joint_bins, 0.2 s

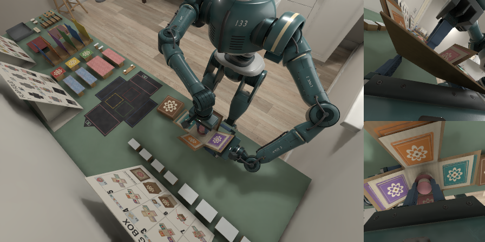R joints 94 -16 -100 55 -81 83 -111, 462 150 934, 0 1 -100, 2 -100 -1, 32. L joints 56 57 -89 78 1 69 -101, 448 186 901, 2 -100 2, -92 -1 39, 110. Torso joints 384. Base. Camera 753 365 1643, -32 -38 -87, -67 74 -8

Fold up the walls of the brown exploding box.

128 128 128 128 128 128 128 63 128 125 130 123 127 129 125 255 128 128 128 128
